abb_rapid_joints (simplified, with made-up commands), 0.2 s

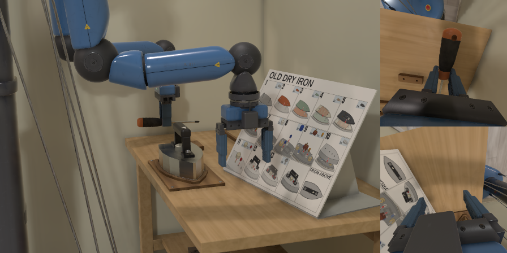R joints 14 -1 97 0 -95 76, 425 -298 910, 0 0 -100, -100 0 0, 94. L joints 23 -4 93 0 -89 -24, 385 342 869, -1 -1 -100, 2 100 -1, 26. Torso joints 841. Base. Camera -34 -1598 1296, 24 94 -22, 97 -26 -3
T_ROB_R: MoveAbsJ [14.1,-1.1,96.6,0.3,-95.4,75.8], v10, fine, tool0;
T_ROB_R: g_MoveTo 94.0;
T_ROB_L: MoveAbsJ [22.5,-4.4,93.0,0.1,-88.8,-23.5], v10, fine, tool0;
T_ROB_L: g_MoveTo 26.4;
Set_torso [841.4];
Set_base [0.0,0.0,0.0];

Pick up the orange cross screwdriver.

T_ROB_R: MoveAbsJ [14.1,-1.0,96.4,0.3,-95.3,75.9], v300, fine, tool0;
T_ROB_L: MoveAbsJ [22.5,-4.3,92.8,0.1,-88.7,-23.5], v300, fine, tool0;
T_ROB_L: g_MoveTo 0.4;
Set_base [-41.7,-19.7,-0.2];
